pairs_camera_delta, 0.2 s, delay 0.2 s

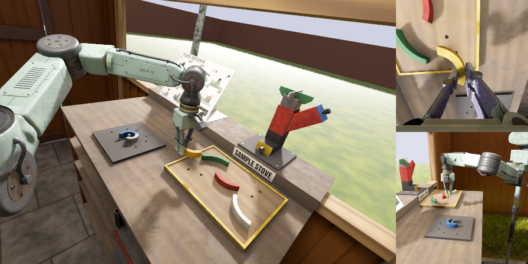R -53 55 661, -17 85 50, -78 20 -60, 14. Base. Camera 494, 17 -85 -50

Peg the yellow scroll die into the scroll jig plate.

position x=-90 y=-43 z=+21 rotation rx=-1.4 ry=+5.3 rz=+3.3 grip=-14 | base forward=+0 left=+0 turn_left=+0.0
